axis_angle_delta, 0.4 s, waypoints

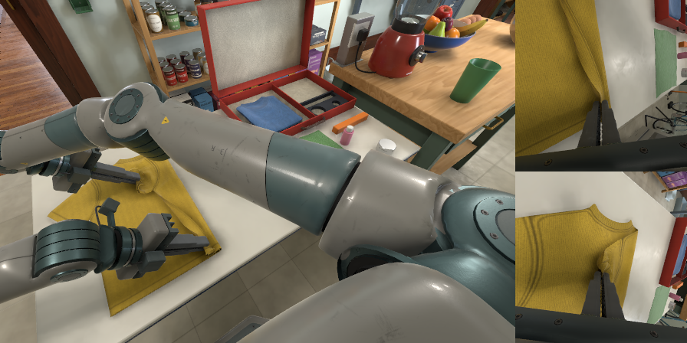R 668 25 24, 0 -65 -76, 0 -76 65, 4. L 380 -55 24, 1 -65 -76, 1 -76 65, 4. Base. Camera 121 -41 549, 54 -36 -76, -55 -83 0

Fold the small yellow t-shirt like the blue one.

right position: 0.0 0.2 0.2; gripper: 1.9
left position: 0.0 0.2 0.2; rotation: -0.93 0.29 -0.23 0.1; gripper: 1.4
base: 0.0 0.0 0.0
